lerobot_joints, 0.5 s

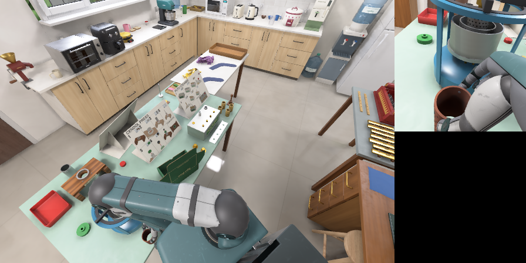R joints -47 83 133 -84 46, 256 261 123, -11 52 -85, 98 21 0, 33, tips 15 12 124, 15 75 125, 7 45 63. Torso joints 894. Base. Camera 5 131 1063, 55 -36 -76, -55 -84 0
{"j1.pos": -46.9, "j2.pos": 83.4, "j3.pos": 133.0, "j4.pos": -83.8, "j5.pos": 46.0, "grip.pos": 35, "thumb_x.pos": 15.4, "thumb_y.pos": 11.6, "thumb_z.pos": 124.5, "index_x.pos": 14.6, "index_y.pos": 75.3, "index_z.pos": 125.0, "middle_x.pos": 6.6, "middle_y.pos": 44.6, "middle_z.pos": 63.3, "t1.pos": 894.0, "forward.pos": 0.0, "left.pos": 0.0, "turn_left.pos": 0.0}

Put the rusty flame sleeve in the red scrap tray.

{"j1.pos": -59.3, "j2.pos": 74.0, "j3.pos": 129.4, "j4.pos": -70.8, "j5.pos": 45.9, "grip.pos": 19, "thumb_x.pos": 14.4, "thumb_y.pos": 28.6, "thumb_z.pos": 122.5, "index_x.pos": 16.5, "index_y.pos": 59.4, "index_z.pos": 122.1, "middle_x.pos": 6.6, "middle_y.pos": 44.6, "middle_z.pos": 63.2, "t1.pos": 894.1, "forward.pos": 0.1, "left.pos": 0.0, "turn_left.pos": 0.0}
